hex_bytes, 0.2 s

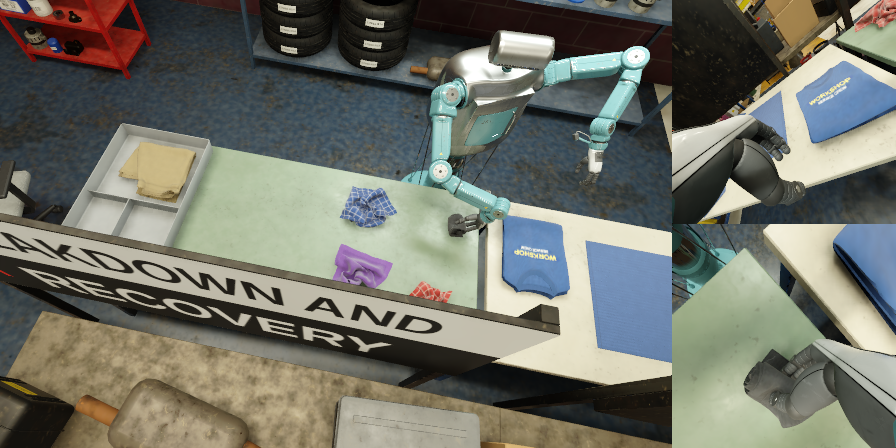R 624 1532 816, -83 55 11, 55 84 -7, 12, tips 16 36 123, 20 62 125, 4 63 124. L 1125 1362 970, 0 100 0, -13 0 99, 44, tips 15 -18 124, 21 -76 125, 4 -76 126. Base. Camera 1585, 4 89 46, 100 -5 0

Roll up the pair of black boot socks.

8088477E597F7F37F7FED8008008008008008008008008008008008008008008008B3800800800800800800800800800800800800
